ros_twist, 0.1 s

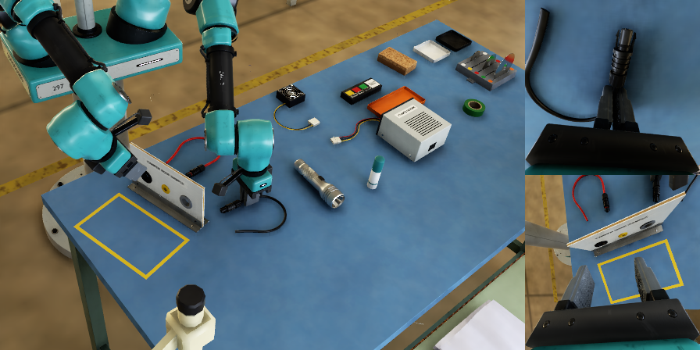R 720 -184 182, -18 55 -81, 98 18 -10, 60. L 801 82 12, 1 1 -100, -100 -1 -1, 6. Camera 1605 -507 1081, -56 43 -70, 54 84 9

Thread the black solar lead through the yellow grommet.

right_twist: {linear: {x: 0.000, y: 0.000, z: 0.000}, angular: {x: 0.00, y: 0.00, z: 0.00}}
right_gripper: {position: 0.060}
left_twist: {linear: {x: 0.000, y: 0.000, z: 0.000}, angular: {x: 0.00, y: 0.00, z: 0.00}}
left_gripper: {position: 0.000}
